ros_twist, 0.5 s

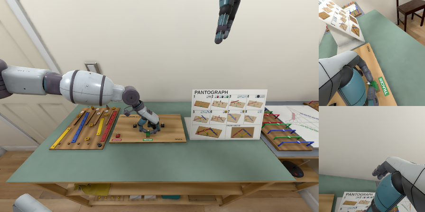R 690 -15 527, 0 0 -100, 99 -11 0, 119, tips 21 -14 152, 30 130 154, 6 130 155. L 554 226 46, -19 11 -98, -39 90 18, 6, tips 24 -38 134, 28 -73 136, 9 -55 79. Base. Camera 211 28 569, 72 27 -63, 35 -94 0

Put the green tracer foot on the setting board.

right_twist: {linear: {x: 0.000, y: 0.000, z: 0.000}, angular: {x: 0.00, y: 0.00, z: 0.00}}
right_gripper: {position: 0.119}
right_thumb: {thumb_x: 0.000, thumb_y: 0.000, thumb_z: 0.000}
right_index: {index_x: 0.000, index_y: 0.000, index_z: 0.000}
right_middle: {middle_x: 0.000, middle_y: 0.000, middle_z: 0.000}
left_twist: {linear: {x: 0.000, y: -0.001, z: -0.006}, angular: {x: 0.01, y: 0.01, z: 0.01}}
left_gripper: {position: 0.000}
left_thumb: {thumb_x: 0.002, thumb_y: -0.001, thumb_z: -0.003}
left_index: {index_x: 0.000, index_y: 0.000, index_z: 0.000}
left_middle: {middle_x: 0.000, middle_y: -0.002, middle_z: -0.002}
cmd_vel: {linear: {x: 0.000, y: 0.000}, angular: {z: 0.000}}
